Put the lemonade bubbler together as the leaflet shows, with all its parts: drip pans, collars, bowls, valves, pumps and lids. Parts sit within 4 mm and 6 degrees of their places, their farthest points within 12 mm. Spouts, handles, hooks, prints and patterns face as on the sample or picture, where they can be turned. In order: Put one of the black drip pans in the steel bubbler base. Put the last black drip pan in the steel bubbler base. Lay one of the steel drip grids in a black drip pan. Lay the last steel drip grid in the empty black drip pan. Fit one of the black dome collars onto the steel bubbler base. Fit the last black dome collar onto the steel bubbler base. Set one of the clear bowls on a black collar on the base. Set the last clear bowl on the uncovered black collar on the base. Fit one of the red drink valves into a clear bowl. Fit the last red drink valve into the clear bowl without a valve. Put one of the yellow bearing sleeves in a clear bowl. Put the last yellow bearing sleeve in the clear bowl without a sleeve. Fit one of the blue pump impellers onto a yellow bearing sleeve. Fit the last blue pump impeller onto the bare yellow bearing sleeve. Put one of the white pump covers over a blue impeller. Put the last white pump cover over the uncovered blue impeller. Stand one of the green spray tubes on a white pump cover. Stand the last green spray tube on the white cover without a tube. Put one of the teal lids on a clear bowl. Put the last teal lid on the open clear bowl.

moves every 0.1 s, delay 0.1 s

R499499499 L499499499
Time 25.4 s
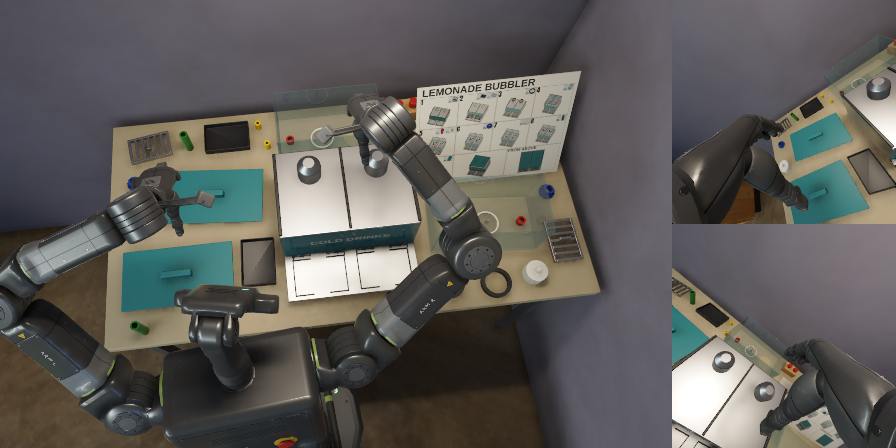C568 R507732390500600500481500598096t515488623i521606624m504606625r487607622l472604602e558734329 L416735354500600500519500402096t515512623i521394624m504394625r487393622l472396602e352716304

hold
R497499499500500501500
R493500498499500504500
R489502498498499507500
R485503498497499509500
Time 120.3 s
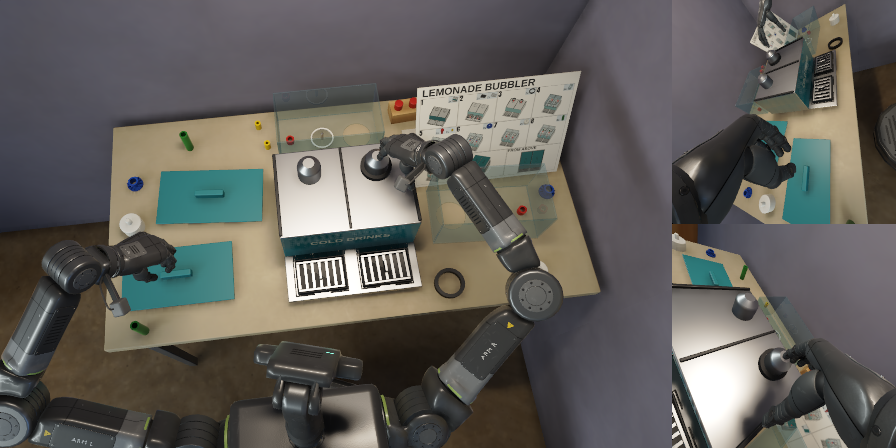C568 R535774386499600499434501575091t515494625i521599626m503600625r487601622l473598606e592740305 L404761327495600496425494434016t515469625i520437625m504437625r488437622l472435609e349749259

R534516456500482500500t500499500e536523471
R533518456500482500500
R533518456500482500500
R533518457499482500500
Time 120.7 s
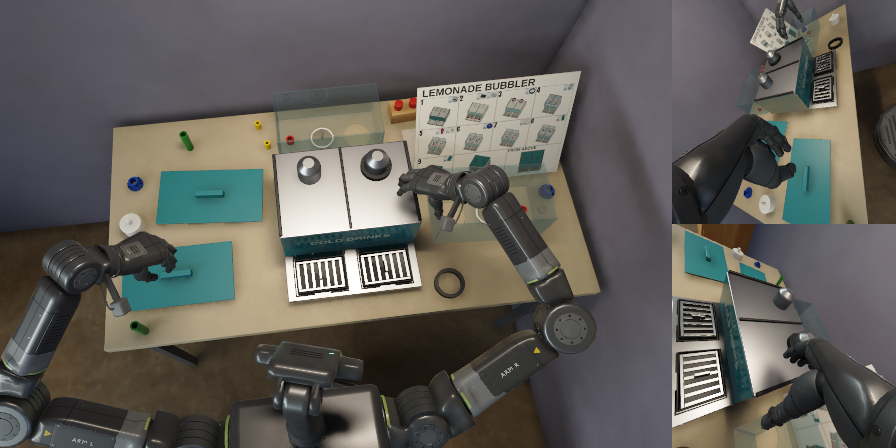C568 R548781368500600500417500555092t515493625i521601625m503600625r487601622l473598606e606751291 L404761327495600496425494434016t515469625i520437625m504437625r488437622l472435609e349749259

R533519458499482500500
R530526461500484500500
R527534465500486500500
R522541471499488499500
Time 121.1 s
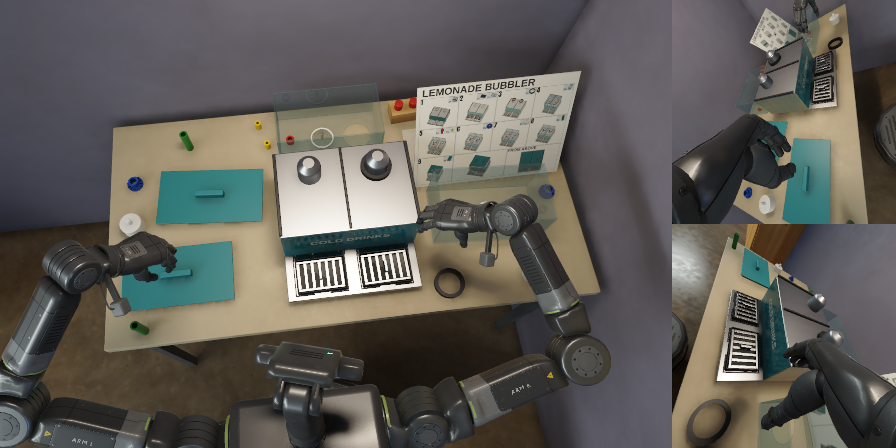C568 R562794350500600500405500533092t515493625i521601625m503600625r487601622l473598606e614764278 L404761327495600496425494434016t515469625i520437625m504437625r488437622l472435609e349749259

R518546476499490499500
R516549477500491500500
R516547478500491500500
R514541481500492500500
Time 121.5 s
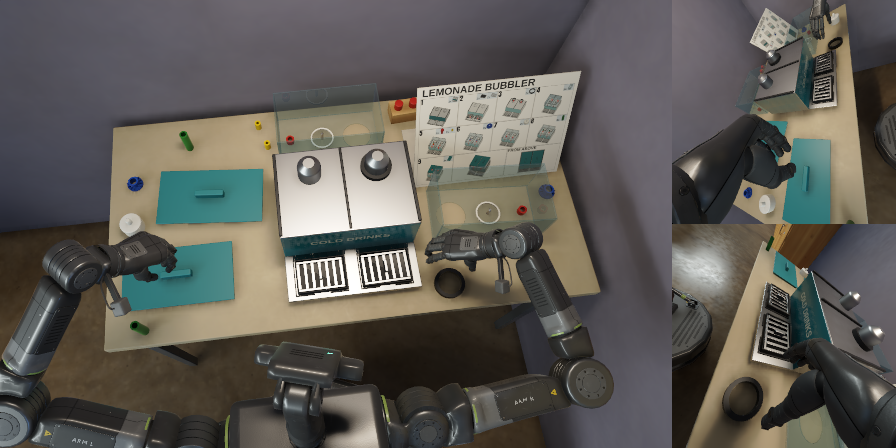C568 R568812342500600500402500521092t515493625i521601625m503600625r487601622l473598606e617773268 L404761327495600496425493434016t515469625i520437625m504437625r488437622l472435609e349749259

R511536484500494500500
R507525490500497500500
R503514496
R500505499
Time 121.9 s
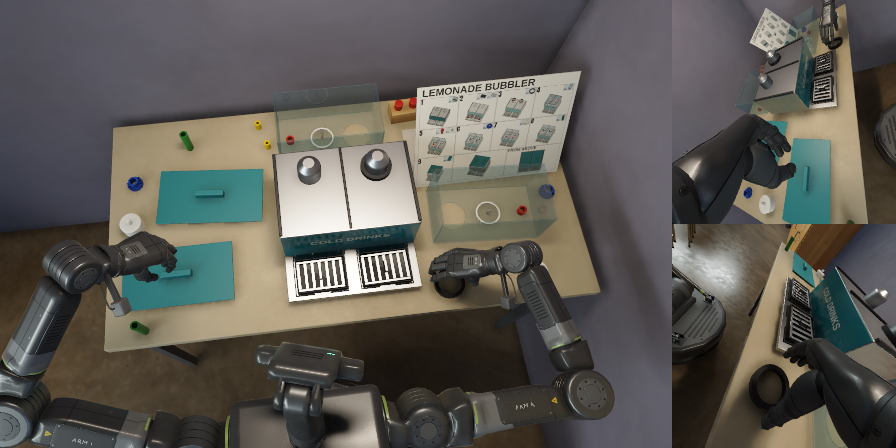C568 R571824338500600500401500515092t515493625i521601625m503600625r487601622l473598606e618775264 L404761327495600496425493434016t515469625i520437625m504437625r488437622l472435609e349749259

hold
hold
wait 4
R499499500
hold
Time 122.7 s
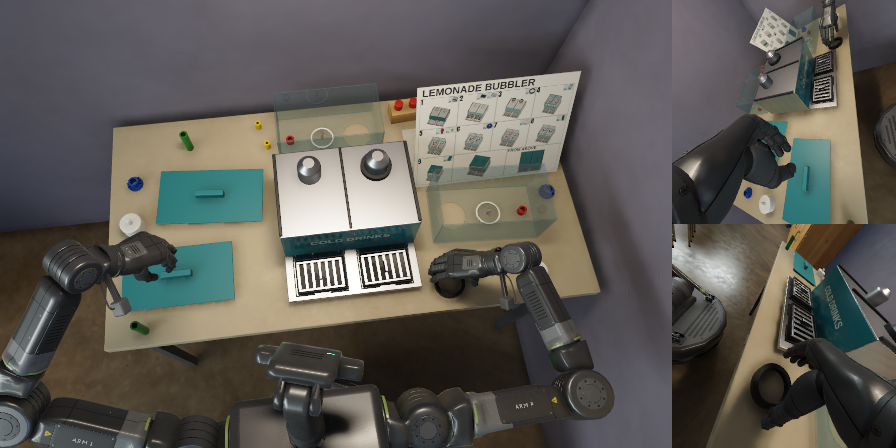C568 R571824338500600500401500516092t515493625i521601625m503600625r487601622l473598605e618775264 L404761327495600496425493434016t515469625i520437625m504437625r488437622l472435609e349749259

hold
hold
R500506499t500497499i500503500m501503500r500503500l499504498
R500513499
R499516499
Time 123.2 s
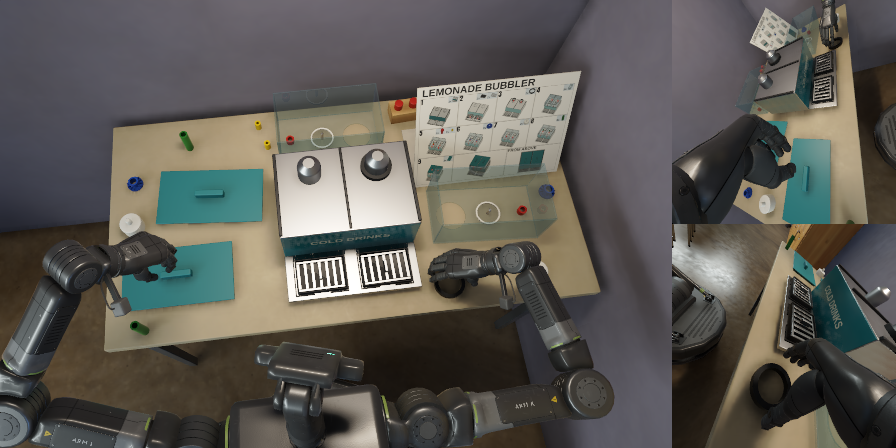C568 R571826338500600500401500515096t515492624i521603625m504602625r487603622l472600605e618775265 L404761327495600496425493434016t515469625i520437625m504437625r488437622l472435609e349749259

R499514499t500504501i500495501m500497500r500497500l500497502
R500509499t500507501i500493501m500495500r500496500
R500503499r500496500
Rt500501500i500501500m499500500r500496500
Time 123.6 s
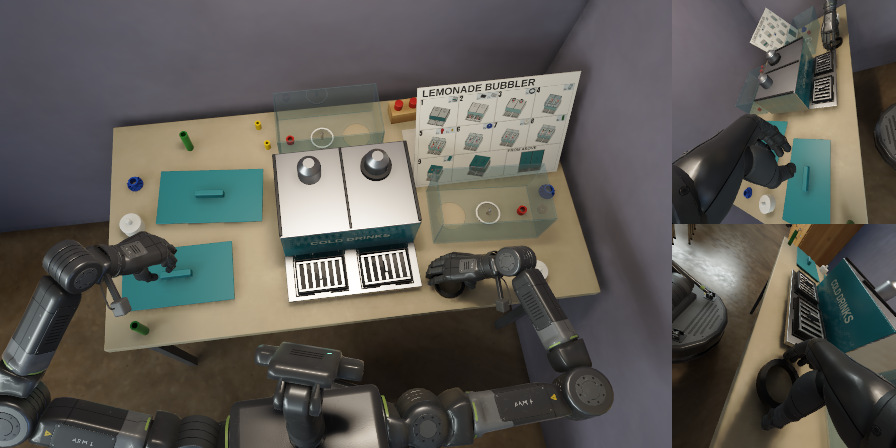C568 R571832338500600500401500516086t515497625i521597626m504599625r487599622l472598606e618775265 L404761327495600496425493434016t515469625i520437625m504437625r488437622l472435609e349749259

Rt500510501i500496500m500497500
Rt500501500i500499500m500498500r500499500l500501500
Rt500502499i500498499m500495500r500496500l500498501
R500499499t500500499i500498499m500495500r500496500
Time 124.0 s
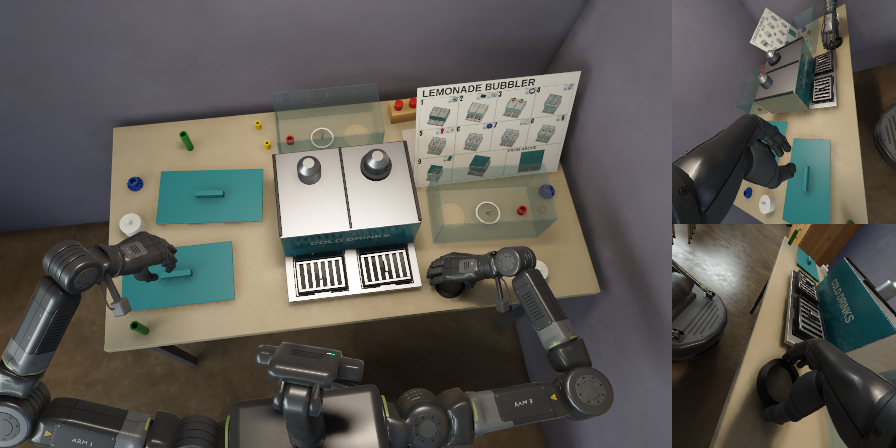C568 R571832338500600500401500516080t515500625i521595626m504596625r487597622l472597606e618775265 L404761327495600496425493434016t515469625i520437625m504437625r488437622l472435609e349749259

Rt500502500i500497500m500495500r500496500l500496502
Rt500505500i500495500m500495500r500495500l500496502
Ri500495500m500495500l500496502
Rt500499500i501500500m500500499r500495500l501495501
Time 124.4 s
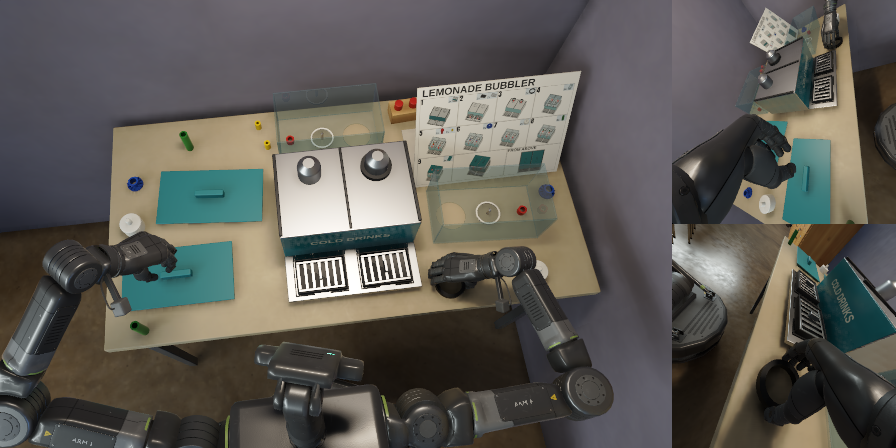C568 R571832338500600500401500516074t515502624i521591625m504591625r488590622l472591609e618775265 L404761327495600496425493434016t515469625i520437625m504437625r488437622l472435609e349749259

Rt501521500i500491501m500495500
Rt503543494i499480500m500490499
Rt504556485i499470497m500483498
Ri499468497m501482498r500499500
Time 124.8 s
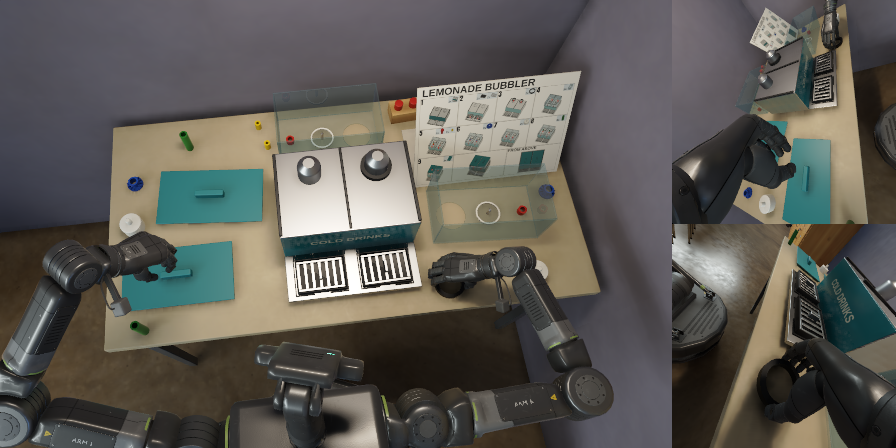C568 R571832338500600500401500516070t516507625i521592626m503592625r487588622l473588609e618775265 L404761327495600496425493434016t515469625i520437625m504437625r488437622l472435609e349749259

R500495500t504553484i499466496m501479497r500492500l500499500
R500491500
R499487499
R499486498
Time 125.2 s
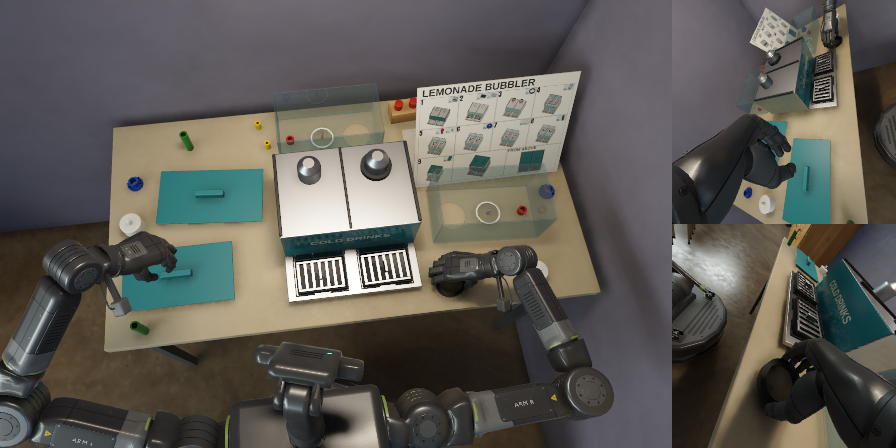C568 R571828338500600500401500516070t516507625i522591626m503592625r487586622l473587609e618775265 L404761327495600496425493434016t515469625i520437625m504437625r488437622l472435609e349749259

R500488499t503553484r501493499
R500492500
hold
hold
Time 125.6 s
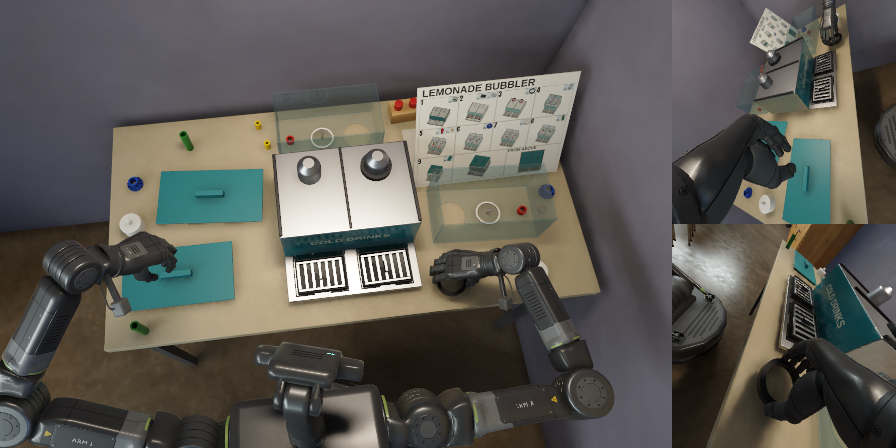C568 R571826338500600500401500516070t516507625i522591626m503592625r487585622l473587609e618775265 L404761327495600496425493434016t515469625i520437625m504437625r488437622l472435609e349749259

hold
R496492501
R491483504500502500500t502553484r501493500
R484470509500504500500
R478459513500506500500
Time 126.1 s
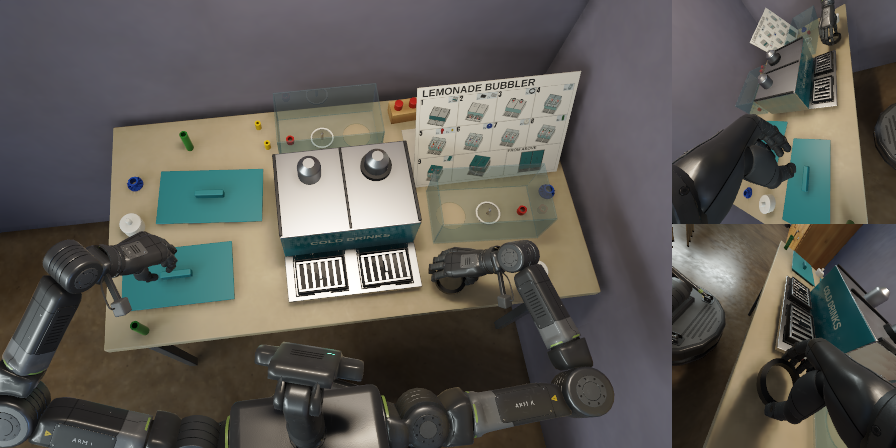C568 R568819340500600500402500518070t516507625i522591626m503592625r487585622l473587609e617774267 L404761327495600496425493434016t515469625i520437625m504437625r488437622l472435609e349749259

R475453515500507500500
R474453515500508500500
R472453517501508500500
R470455518500509500500t501553484e488477527
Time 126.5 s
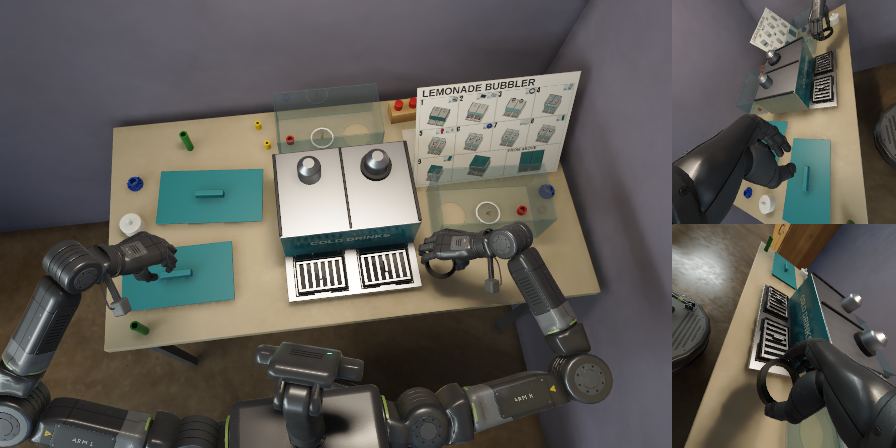C568 R558802347500600500404500528070t516507625i522591626m503592625r487585622l473587609e615768277 L404761327495600496425493434016t515469625i520437625m504437625r488437622l472435609e349749259

R466460521500510500500e485472529
R462467523500511500500
R457476526500513500500
R455482528501514500500
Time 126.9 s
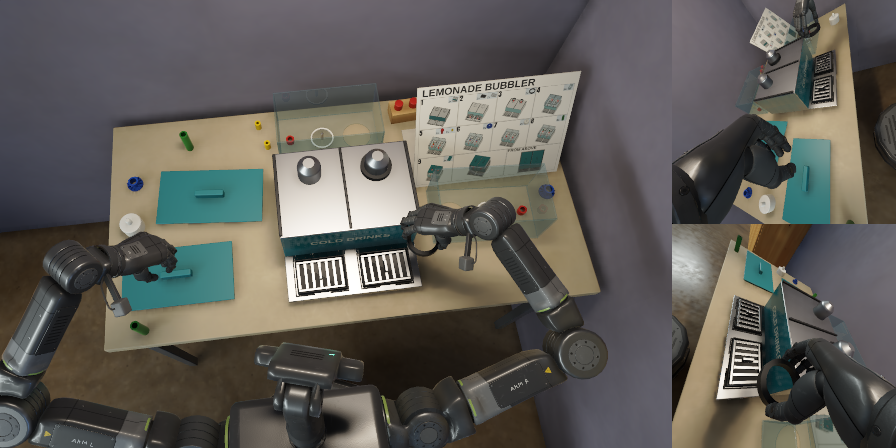C568 R541786358500600499410501544070t515507625i522591626m503592625r487586622l473587609e608756290 L404761327495600496425493434016t515469625i520437625m504437625r488437622l472435609e349749259

R454485528501514500500
R454486529501513500500e469473531
R453487529501514500500
R454487529501514500500
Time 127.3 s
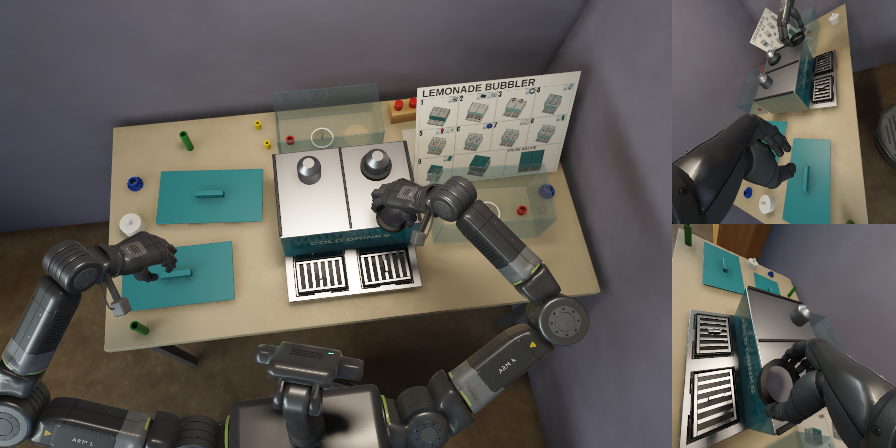C568 R524781369501600499419501559070t515507625i522591626m503592625r487586622l473587609e595745303 L404761327495600496425493434016t515469625i520437625m504437625r488437622l472435609e349749259

R454487529501514501500
R454486529501514501500e455477525
R454486529500514500500
R454486529500514500500
